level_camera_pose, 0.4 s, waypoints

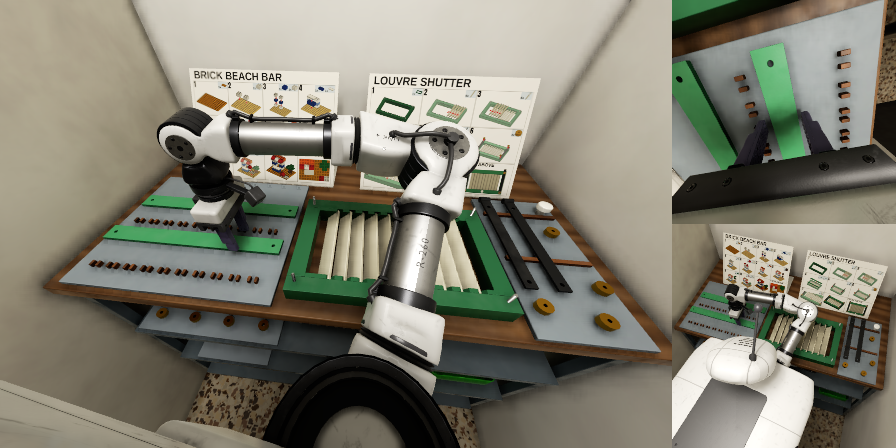R -215 377 330, 0 100 0, -11 0 -99, 47. Base. Camera 1239, 0 72 70, 100 0 0
R446594333500600500489500401047 B500500500

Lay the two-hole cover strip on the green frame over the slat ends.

R446599332500600500489500401047
